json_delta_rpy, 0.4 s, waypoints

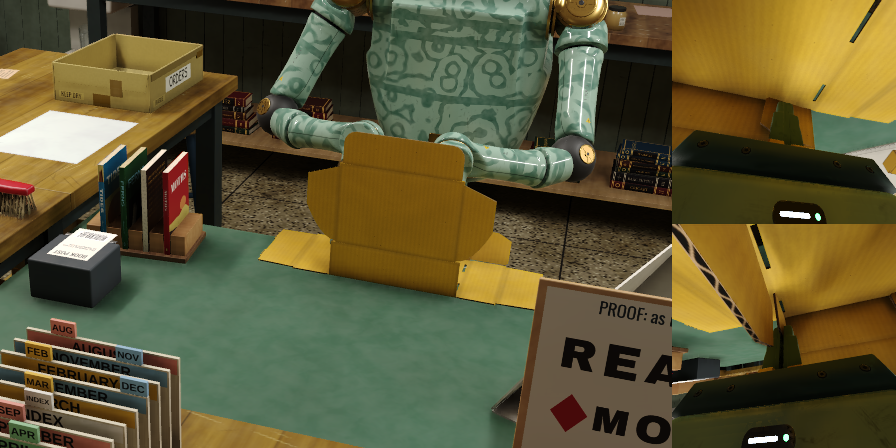R 491 -133 52, 67 -2 -74, 2 100 -1, 2. L 518 59 38, 38 0 -92, 2 100 1, 0. Base. Camera 2109 259 839, -88 -22 -41, -26 96 5

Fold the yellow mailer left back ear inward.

{"right": {"position": {"x": 0.8, "y": -0.2, "z": -12.5}, "rotation": {"roll": -0.4, "pitch": 1.3, "yaw": 0.4}, "grip": 0.03}, "left": {"position": {"x": -19.3, "y": 18.5, "z": 4.0}, "rotation": {"roll": 0.0, "pitch": 2.6, "yaw": 0.6}}, "base": {"forward": 0.0, "left": 0.1, "turn_left": 0.0}}
